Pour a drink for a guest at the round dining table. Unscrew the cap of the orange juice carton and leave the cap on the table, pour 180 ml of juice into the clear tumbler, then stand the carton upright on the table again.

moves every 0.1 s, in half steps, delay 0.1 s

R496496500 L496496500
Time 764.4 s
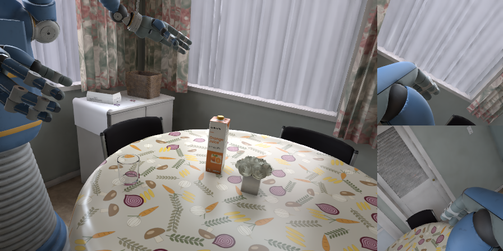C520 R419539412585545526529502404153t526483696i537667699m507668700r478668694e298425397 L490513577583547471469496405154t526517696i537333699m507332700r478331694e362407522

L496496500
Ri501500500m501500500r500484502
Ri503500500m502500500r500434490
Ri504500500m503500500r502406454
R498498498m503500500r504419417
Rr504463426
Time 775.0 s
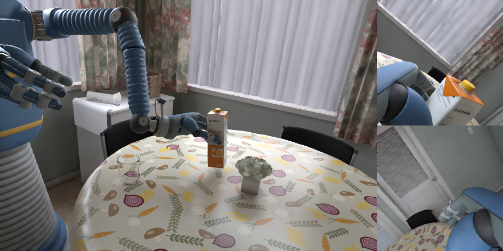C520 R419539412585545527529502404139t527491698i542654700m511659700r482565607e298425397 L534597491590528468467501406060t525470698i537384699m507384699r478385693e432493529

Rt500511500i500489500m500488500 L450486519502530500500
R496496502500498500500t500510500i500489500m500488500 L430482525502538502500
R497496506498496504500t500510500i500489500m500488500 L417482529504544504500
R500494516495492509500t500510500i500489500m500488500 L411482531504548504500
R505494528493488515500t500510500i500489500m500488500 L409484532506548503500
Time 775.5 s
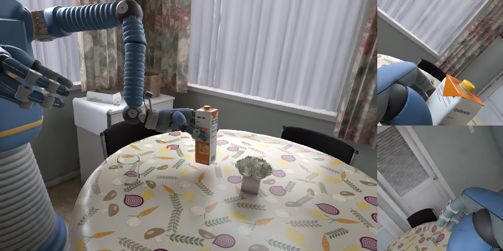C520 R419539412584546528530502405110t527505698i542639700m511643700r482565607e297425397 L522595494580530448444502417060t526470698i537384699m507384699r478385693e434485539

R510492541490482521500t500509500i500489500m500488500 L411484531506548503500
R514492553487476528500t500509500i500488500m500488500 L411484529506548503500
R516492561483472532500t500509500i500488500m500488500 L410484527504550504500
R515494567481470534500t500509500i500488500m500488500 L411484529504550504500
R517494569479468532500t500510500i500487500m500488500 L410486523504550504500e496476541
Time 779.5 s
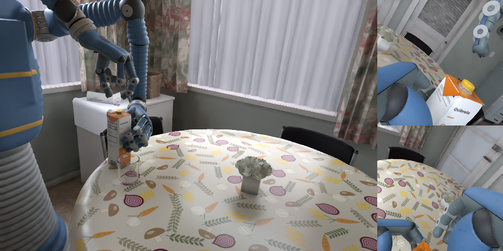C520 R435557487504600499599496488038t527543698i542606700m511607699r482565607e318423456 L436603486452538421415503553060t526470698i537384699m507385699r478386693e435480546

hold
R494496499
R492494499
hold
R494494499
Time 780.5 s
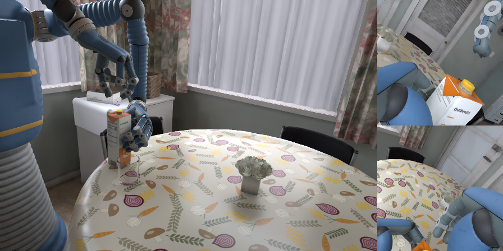C520 R435557487504600499599496488038t527543698i542606700m511607699r482565607e319423456 L436603486452538421415503553060t526470698i537384699m507385699r478386693e435480546

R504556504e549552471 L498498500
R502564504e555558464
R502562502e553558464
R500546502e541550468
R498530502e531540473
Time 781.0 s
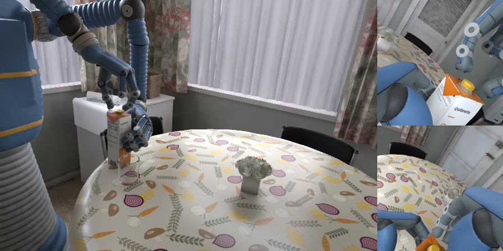C520 R437570487504600499599496488038t527543698i542606700m511607699r482565607e327432450 L436603486452538421415503553060t527470698i537384699m507385699r478386693e435480546

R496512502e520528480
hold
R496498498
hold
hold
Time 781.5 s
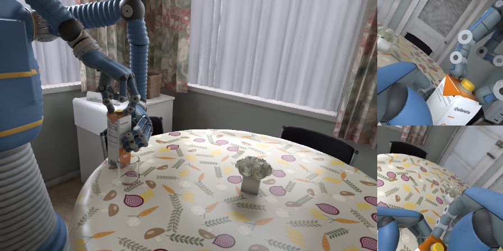C520 R437572488504600499599496488038t527543698i542606700m511607699r482565607e328434448 L436603486452538421415503553060t527470698i537384699m507385699r478386693e435480546

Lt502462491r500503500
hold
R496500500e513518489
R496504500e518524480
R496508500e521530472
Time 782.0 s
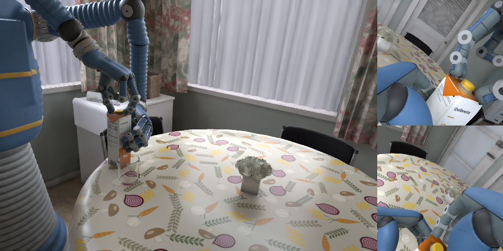C520 R437573488504600499599496488038t527543698i542606700m511607699r482565607e329435447 L436603486452538421415503553060t527470698i537384699m507385699r478386694e435480546

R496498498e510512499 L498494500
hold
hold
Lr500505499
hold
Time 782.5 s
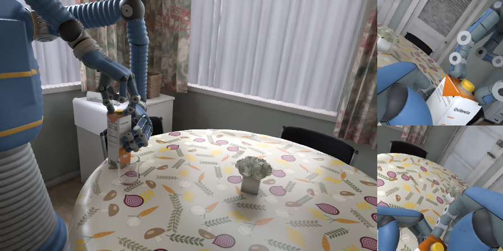C520 R437573488504600499599496488038t527543698i542606700m511607699r482565607e329435447 L436603487452538421415503553060t526470698i537384699m507385699r478386694e435480546

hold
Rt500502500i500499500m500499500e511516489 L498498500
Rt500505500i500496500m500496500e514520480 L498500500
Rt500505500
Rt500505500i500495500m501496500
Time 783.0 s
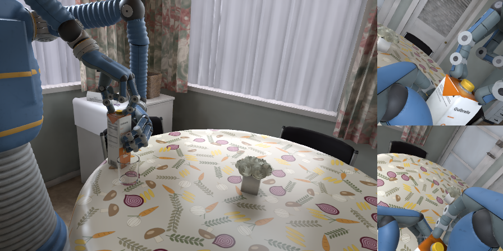C520 R437573487504600499599496488032t527546698i542603700m511604699r482565607e329436445 L436603486452538421415503553060t527470698i537384699m507385699r478386694e435481546

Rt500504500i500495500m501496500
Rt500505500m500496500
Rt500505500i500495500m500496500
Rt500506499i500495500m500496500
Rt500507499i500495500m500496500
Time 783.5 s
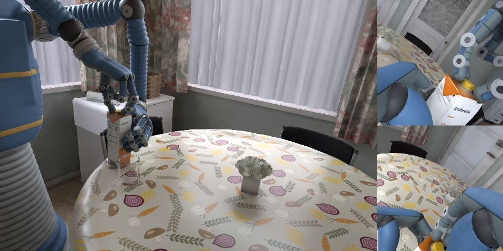C520 R437572487504600499599496488022t527550698i542597700m511599699r482565607e329436444 L436603486452538421415503553060t527470698i537384699m507385699r478387693e435481546

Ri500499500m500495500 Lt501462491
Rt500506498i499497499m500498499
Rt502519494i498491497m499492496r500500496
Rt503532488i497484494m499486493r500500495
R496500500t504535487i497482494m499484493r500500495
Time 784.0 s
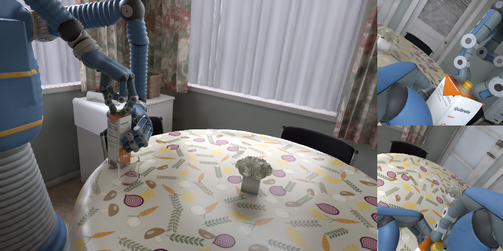C520 R437573487504600499599496488015t527554697i541594699m511596699r482565603e329436444 L436603486452538421415503553060t527470698i537384699m507385699r478387693e435480546

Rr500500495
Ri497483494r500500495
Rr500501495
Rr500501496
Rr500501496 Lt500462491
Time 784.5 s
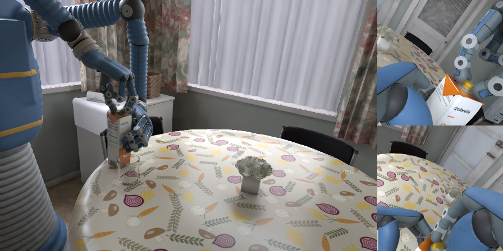C520 R437573488504600499599496488014t527554697i541593700m511596699r482566596e329436444 L436603486452538421415502553060t527470698i537384699m507385699r478387693e435480546

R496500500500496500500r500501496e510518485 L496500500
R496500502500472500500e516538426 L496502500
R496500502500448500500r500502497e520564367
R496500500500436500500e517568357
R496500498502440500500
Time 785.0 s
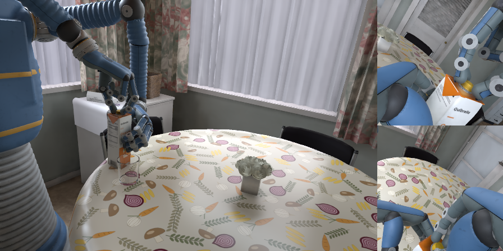C520 R437573488504600499599496511013t530554697i541594700m511594698r482568591e331442428 L436603487452538421415503553060t527471698i537384699m507385699r478387693e435481546

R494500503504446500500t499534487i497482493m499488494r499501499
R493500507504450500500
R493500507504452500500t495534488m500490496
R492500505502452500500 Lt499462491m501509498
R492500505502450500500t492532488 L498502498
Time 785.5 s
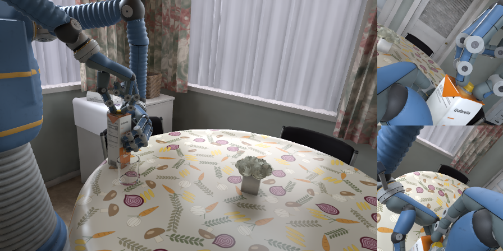C520 R436573488504600500588496546011t535556697i542595700m510592697r481569590e331453411 L436603487453538420415503552060t527471698i537385699m507385699r478387693e435481547

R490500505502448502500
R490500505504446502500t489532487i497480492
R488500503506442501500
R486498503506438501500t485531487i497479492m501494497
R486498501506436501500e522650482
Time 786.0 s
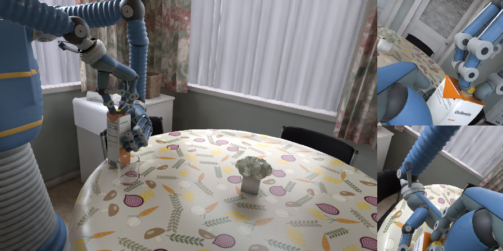C520 R436573488503600501564497577008t540558697i543596700m510588696r481569590e333479395 L436603487453538420414503552060t527473698i537386699m508387699r478388693e435481547

R488498501504436502500t480529488i496478492e529630511
R490498501502440502500 Li500518496m500506499
R490498501502444502500t478528488m501496498
R490498503502460504500t477529488
R492500503500478504500t486530488i496481493m500488495 Lt499459490i499519496
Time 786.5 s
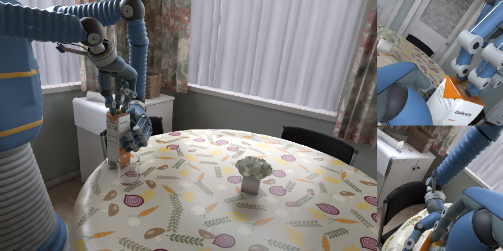C520 R435572488502600505527495596011t521556696i542589698m511599699r481569590e338498397 L436603487453538420415503552060t527472698i537386699m508386699r478388693e435481547

Rt499530489i497489496m500481493
R496502500498498502500t506529489i498493497m499479491
hold
R496502500t508531489
R496502500498498500500t508529490i498495498m499483494
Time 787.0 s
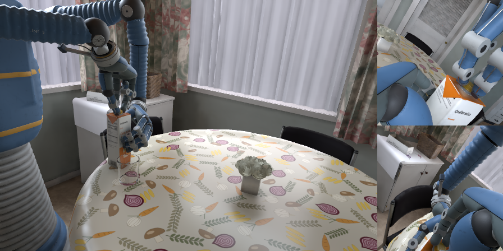C520 R434572488501600505524495597010t516556696i541585697m511599699r481569590e339499399 L436603487452538421415503553060t526472698i537385699m508386699r478387693e435481546

R504502498498482500500t508523493i499498499m499486495
R514502497498460500500t507518495i499500500m499488496
R518502496498446502500t507514496i499501500m500490497
R512502501498444502500t505513497i499500500
R504502502496448500500t503511497m500492497 Lt498462491i500522495m500509498r501505499
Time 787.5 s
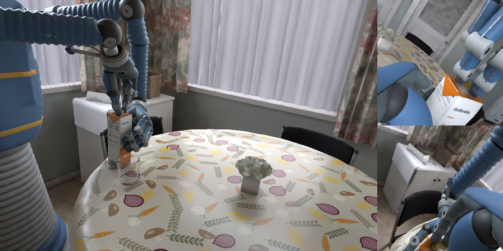C520 R437572487500600506497494600014t523555697i542591699m511598699r481569590e345503412 L436603487452538421415502553060t527471698i537384699m508385699r478387694e435481546

R498502502496454500500
R496502502494468499500t500511497m500493498
R494502503t500510497m500494498
R494502501494496499500
hold
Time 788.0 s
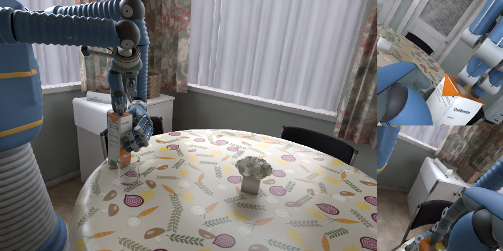C520 R437572487499600504476495597014t524554697i542592699m511598699r481569590e350503428 L436603487452538421415502553060t527471698i537384699m507385699r478386694e435480546

Rt500509497i499497499 L494502497
hold
R492496501500500500500
Rt501510498m500494498
hold
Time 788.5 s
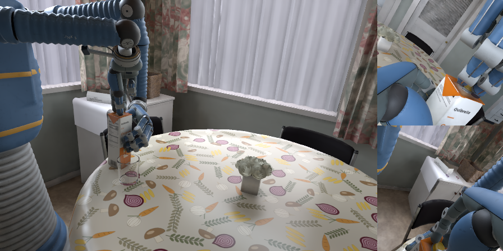C520 R437572487498600504476496597014t524554697i542591699m511597699r481569590e350503428 L436603487452538421415502553060t527471698i537384699m507385699r478387694e435480546

hold
hold
R492496499
hold
hold
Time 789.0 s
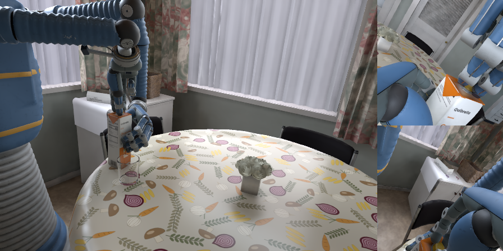C520 R436572487498600504476496597014t524554697i542592699m511597699r481569590e350503427 L436603487452538421415502553060t527471698i537384699m507385699r478386694e435480546

hold
hold
R492496501
hold
Rt502510497m500493498
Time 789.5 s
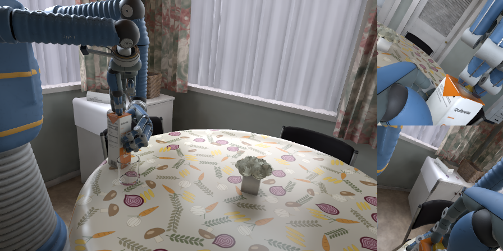C520 R436572487498600504476496597014t524554698i542591699m511597699r481569590e349502426 L436603487452538421415502553060t527471698i537384699m507385699r478386694e435480546

R494496499
Rm500494498
R496498500t501505499i499499500m500497499
R500502504500500498500t499500500i500501500m500501500
R501502506t499498500i500502500m500502500
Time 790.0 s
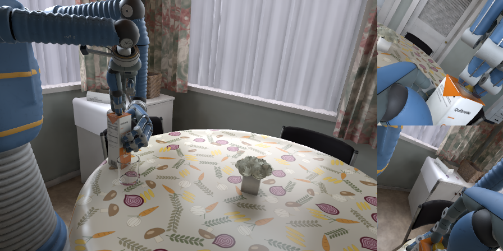C520 R437572487498600504476495597015t525553698i542592699m511598699r481569590e349503427 L436603487452538421415502553060t527471698i537384699m507385699r478386694e435480546

Rt499497500i500503500m500503500
Rt500496500i500504500m500504500
R496498500t500492500i500511500m500509500r500498505
R496496500498510498500t501492500i500512500m500505500r500498508
R496496500498528498500t501495500r501498508
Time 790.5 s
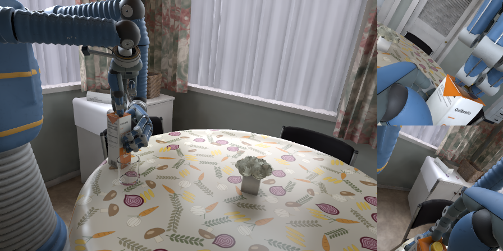C520 R437572487499600504477496597033t525545698i542603699m511606699r481567594e350503428 L436603486452538421415502553060t527471698i537384699m507385699r478386694e435480546

R494496499500542498500i500503501r501499509
R494496497502550498500t501501500r501499508
R494494497504550498500r500498507
R494496499504558498500r500499504e467488415
R494496499504568498500
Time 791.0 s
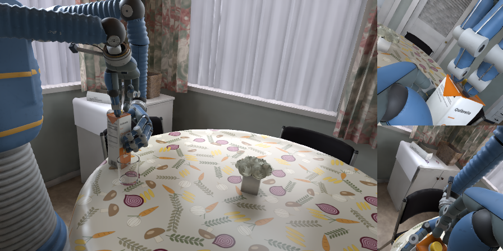C520 R437573487501600502512498599035t526544698i542606700m511605699r482565606e343498407 L436603486452538421415503553060t527471698i537384699m507385699r478386694e435480546

R492496499504576498500
R492494499506574497500e462432442
R492492501506568497500e468424465
R494494501504562498500
R494496501502558498500
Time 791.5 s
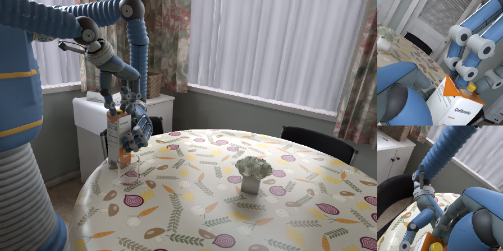C520 R437572487502600502562497578035t526544698i542606700m511605699r482565606e334480396 L436603486452538421415503553060t527471698i537384699m507385699r478386694e435480546

R494496501502556498500
R494496501500552498500
R494496501500548498500e493376605
R494496501498546498500
R494498501498546500500
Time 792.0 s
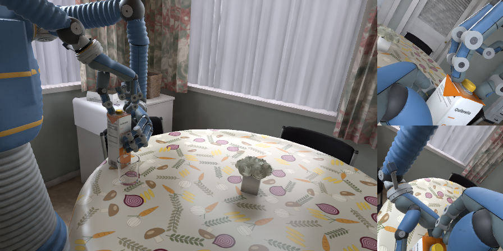C520 R437573488504600503588495548035t526544698i542606700m511605699r482565606e331450414 L436603486452538421415503553060t527471698i537384699m507385699r478386694e435481546

R494496501496546500500
R496496498496544500500e487430686
R494498499496540500500e492464632
R496498496496538498500e500494558
R496500498496536498500e509512511
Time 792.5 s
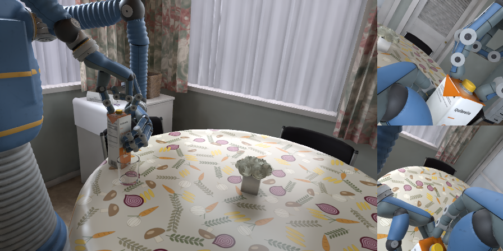C520 R437572488504600502598496518035t526544698i542606700m511605699r482565606e327432449 L436603487452538421415503553060t527471698i537384699m507385699r478386694e435481546

R498498498496536498500e514518495
R496498500498536498500e515520494
R494500503500536500500e517522494
R494500503500548500500e525532489
R496500502500562500500e538552480
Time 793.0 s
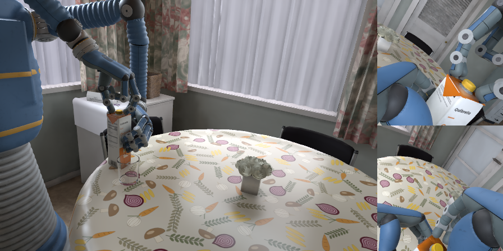C520 R437572488505600499599495488035t526544698i542606700m511605699r482565606e328434449 L436603487452538421415502553060t527471698i537384699m507385699r478386694e435480546

R496500502500576500500e553576470
R494500503500574500500e559592466
R496500500500564502500e561600466
R496500500500554502500e559608466
R496502500500552502500e561624464
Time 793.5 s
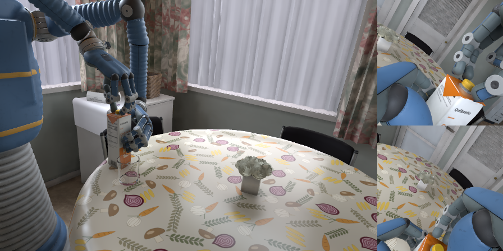C520 R437572488505600497580494440035t526544698i542606700m511605699r482565606e338449443 L436603487452538421415503553060t527471698i537384699m507385699r478386694e435480546

R496502500500548502500e557634468
R496502498500532502500e542606480
hold
R496502498
L496502500
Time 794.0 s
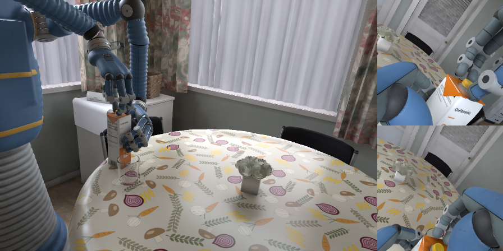C520 R437572488503600496564495424035t526544698i542606700m511605699r482565606e345466438 L436603486452538421415502553060t527471698i537384699m507385699r478386694e435480546

hold
R498498500500500500500
Ri500499500
R498496498t500504500i500494500m500496500
R496494498502500500500
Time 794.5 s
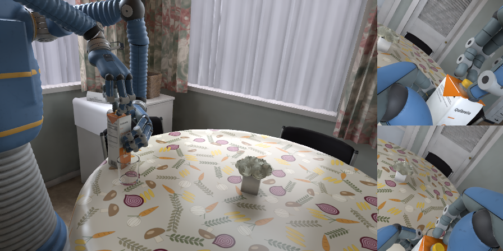C520 R437573488503600496564495424034t526545698i542604700m511605699r482565606e345466438 L436603487452538421415503553060t527471698i537384699m507385699r478386694e435480546

Rt500504500i500494500m500496500
Rt500504500i500494500m500496500
R498496498i500494500m500496500
Rt500504500i500494500m500496500
R498496498500474500500t500499500i500494500m500496500
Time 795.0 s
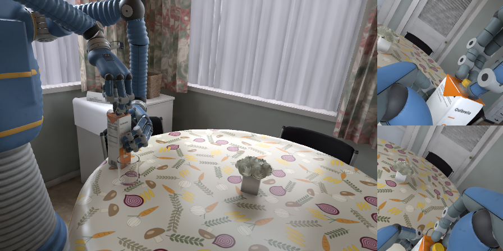C520 R437572488503600497564496424020t526550698i542594700m511598699r482565606e345466437 L436603487452538421415502553060t527471698i537384699m507385699r478386694e435480546

R498496498500432500500i500494500m500496501e481490417
R495496494500396500500t500501499i499498499m500501500
R493496495502380500500t500508499i499498499m500500499r500500499e460504345
R493496495502386500500t500513497i499498498m500498498r500500495
R496496496504400500500t500515496i499495498m500495498
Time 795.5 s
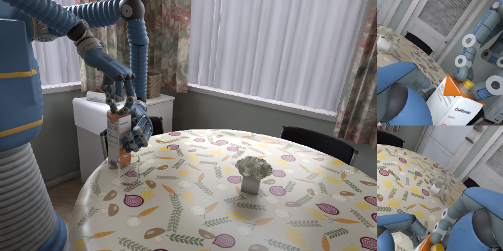C520 R437572488503600498598496481016t527551698i542591700m511596699r482565605e338463414 L436603486452538421415502553060t527471698i537384699m507385699r478387694e435480546

R496496496504414500500t500512497r500500495e470510423
R496496496504424500500t499512497i499494498m500494498r500500495e475492456
R498494496504436498500e483492474
R500494496504444498500r500501496
R502494496504452498500r500501496
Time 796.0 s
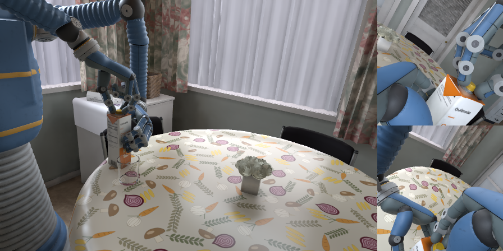C520 R436572488503600500592497538015t528552698i542591699m511596699r482565597e332462404 L436603487452538421415502553060t527471698i537384699m507385699r478386694e435480546

R501496494504452498500
R500496496504452500500r500501496
R500496496504448500500
R498496498502446500500r500502497e517630470
R500496498502446500500
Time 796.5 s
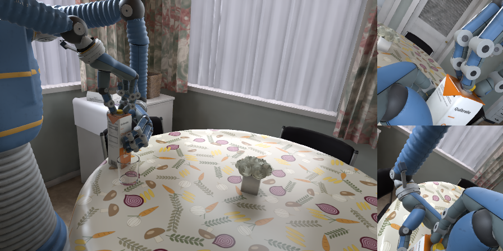C520 R437572487503600502571497570015t528552698i542591699m511596699r482567592e333480394 L436603486452538421415502553060t527470698i537384699m507385699r478387694e435480546

R500496500502446500500t498512497r499502498
R500496500502440500500
R500496500502432500500e542600556 Lt496462491
R500496498502426500500
R500496500500428502500
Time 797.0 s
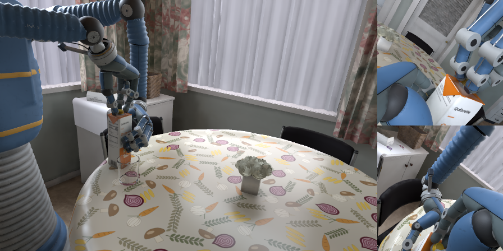C520 R437572487502600504530496595015t527552698i542591699m511596699r481569590e338501398 L436603486452538421415502553060t527470698i537384699m507385700r478386694e435480546

R500496500500436502500
R500496502498446500500
R498496502498450500500
R498496500496452500500
R496496500498458500500
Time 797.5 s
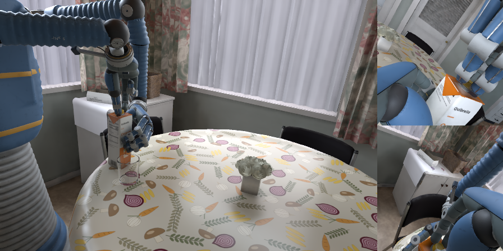C520 R437572487499600506487494599015t527552698i542591699m511596699r481569590e347505419 L436603487452538421415502553060t527470698i537384699m507385700r478386694e435480546

R496496502
hold
R494496501
hold
hold
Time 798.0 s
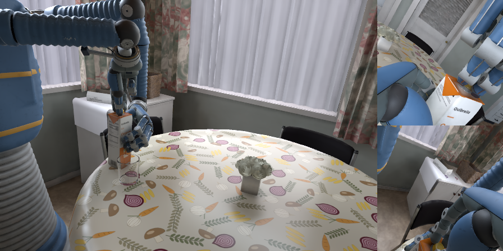C520 R437572487499600505476495597015t527552698i542591699m511596699r481569590e350504427 L436603487452538421415502553060t527470698i537384699m507385700r478386694e435480546

hold
R494492501
R494488501
R494484501t497512497i499495499
R496484500
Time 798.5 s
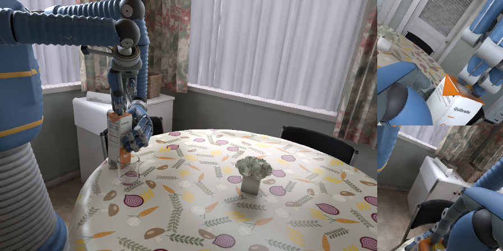C520 R437571487499600504476495597015t527552698i542591700m511596699r481569590e350504427 L436603487452538421415502553060t527470698i537384699m507385700r478386694e435480546

R494498501 L498494500500500500500
Rt498513496i499493498m499492497
R492500501
hold
hold
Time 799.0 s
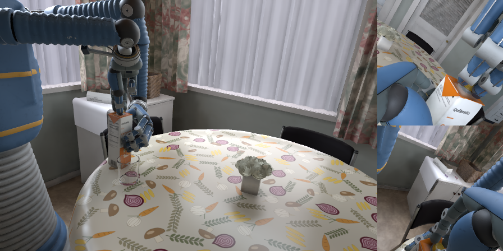C520 R437571487499600505476495597014t526553698i542591700m510596699r481569590e350504427 L437603487451537421415501553060t526471698i537384699m507385700r478386694e435480546

hold
R494496501t499506498i499497499m500496498
Rt500500501i499500500m500499500
Rt500499500i500502500m500502500
Rt500498500i500503500m500503500
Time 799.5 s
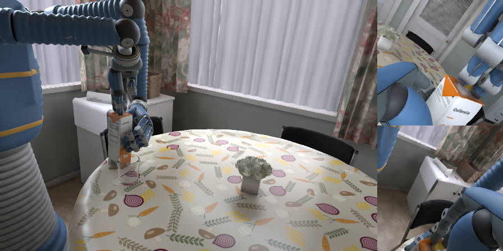C520 R437571487499600505476495597017t526551699i542592700m511597700r481569590e350503427 L437603487451537421415501553060t526471698i537384699m507385700r478386694e435480546

R494496499t500497499i500504500m500504500
Rt500492500i500512500m500508500r500498504
R494494501498500500500i500515500r500498508
R494494501498502500500t500496500i499512499m500504500r501498508
R496496500498516500500i499503500r501499509
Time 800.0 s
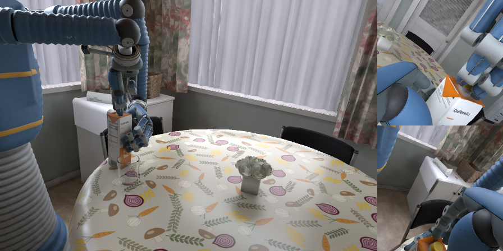C520 R438571487498600504476496597037t526544698i542608700m511606700r481567597e350503428 L436603487451538421415501553060t525471698i537384699m507385700r478386694e435480546

R494498499500532498500i500498500r501499508
R494498497500546498500r500498507
R492496497502550498500 Lt500462491i499521496r501507498
R494494499504558498500r500499502e466498407 Le502510498
R494496501504570498500
